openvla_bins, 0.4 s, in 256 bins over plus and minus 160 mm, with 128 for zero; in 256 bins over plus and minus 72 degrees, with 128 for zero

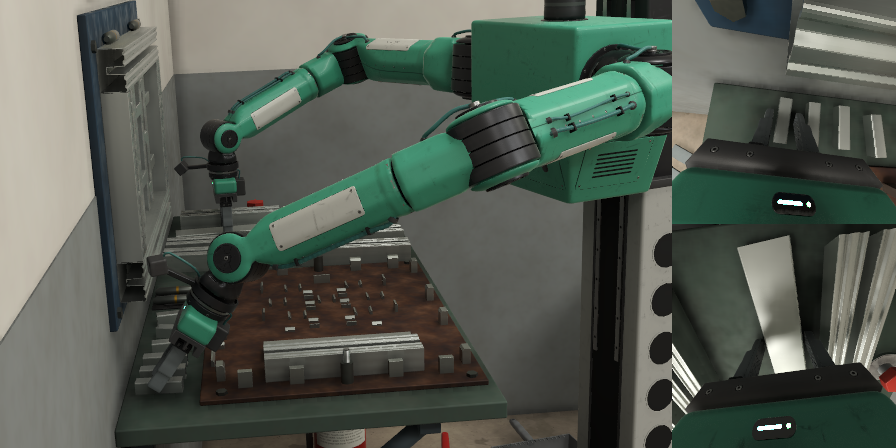R -242 11 2169, 4 97 26, -18 -25 95, 60. L -247 213 1367, -56 81 20, -4 -26 96, 31. Base. Camera 563, -4 -97 -26

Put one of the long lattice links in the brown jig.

128 128 128 128 128 128 139 128 128 128 128 128 128 16 128 128 128
